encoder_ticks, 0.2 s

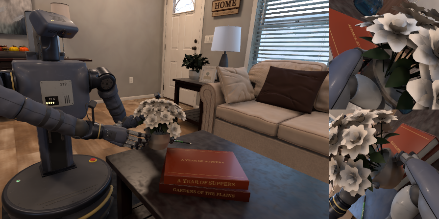R joints 98 5 -123 110 149 36 41, 395 234 164, -32 93 -17, 94 30 -13, 96, tips 15 -36 106, 21 131 107, 4 131 108, -13 131 104, -31 124 85. L joints -18 24 33 129 75 -52 53, 453 311 154, 49 -85 -19, -85 -51 9, 96, tips 14 7 124, 21 -110 122, 3 -110 124, -13 -106 122, -28 -103 103. Torso joints 294. Camera 1105 -158 484, -76 58 -27, 60 80 4
3168,2107,646,3302,3742,2457,2515,96,15,-36,106,21,131,107,4,131,108,-13,131,104,-31,124,85,1845,2323,2424,3511,2901,1460,2651,96,14,7,124,21,-110,122,3,-110,124,-13,-106,122,-28,-103,103,294

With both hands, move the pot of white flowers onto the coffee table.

3167,2123,622,3396,3736,2524,2483,96,15,-36,106,23,126,110,4,131,108,-13,131,104,-31,125,83,1758,2266,2445,3593,2915,1468,2622,87,15,-23,128,21,-91,127,4,-96,126,-12,-99,124,-28,-104,103,298
